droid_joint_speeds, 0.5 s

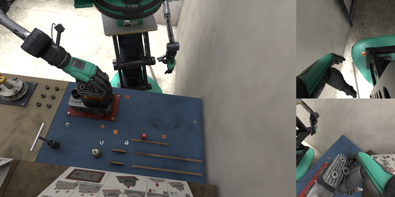R joints 65 83 -59 124 109 -62 -37, 383 -217 991, -1 0 -100, 30 95 0, 96, tips 15 -10 123, 21 106 124, 4 106 125, -12 105 122, -28 102 104. L joints -49 5 0 124 1 -75 34, 74 212 636, -60 -27 -76, -63 -43 65, 96, tips 15 12 123, 21 -106 124, 4 -106 125, -13 -107 122, -28 -104 102. Torso joints 270. Base. Camera 779 -118 1522, -46 16 -87, 23 97 6

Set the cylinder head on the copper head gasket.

[-0.05, 0.01, -0.03, -0.01, -0.02, 0.07, -0.03, 0.09, 0.000, 0.000, 0.000, 0.000, 0.000, 0.000, 0.000, 0.000, 0.000, 0.000, 0.000, 0.000, 0.000, 0.000, 0.000, 0.00, 0.00, 0.00, 0.00, 0.00, 0.00, 0.00, 0.00, 0.000, 0.000, 0.000, 0.000, 0.000, 0.000, 0.000, 0.000, 0.000, 0.000, 0.000, 0.000, 0.000, 0.000, 0.000, 0.000, 0.000, 0.000, 0.000]
